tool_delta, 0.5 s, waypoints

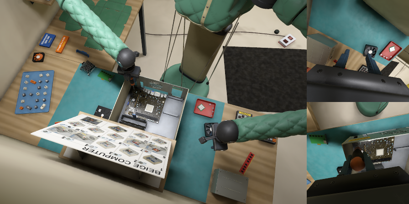R -132 953 505, 0 100 1, 97 0 -23, 32. L 277 934 159, 0 100 0, 0 0 100, 50. Base. Camera 1138, -1 93 36, 100 1 0

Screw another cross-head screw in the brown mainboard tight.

R498499508500500524469 L500500500 B500500500
